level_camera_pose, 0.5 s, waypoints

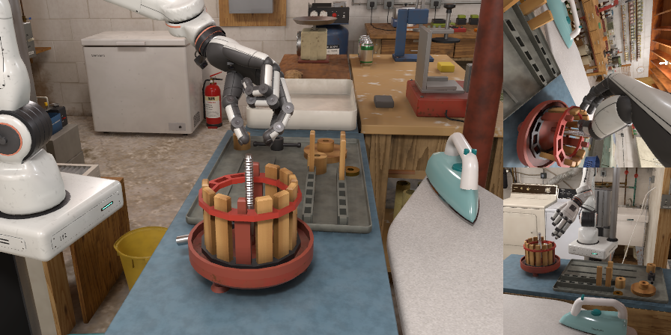R 2 308 919, 2 79 -61, 100 -4 -3, 25, tips 21 43 177, 34 89 179, 9 89 178, -14 57 94, -30 55 84. Base. Camera 538, -1 38 93, 100 2 0
R501577480502579439600496497025t500500500i500500500m500500500r500500500l500500500 B500500500

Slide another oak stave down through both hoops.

R532583515494579439599498488024l501500500
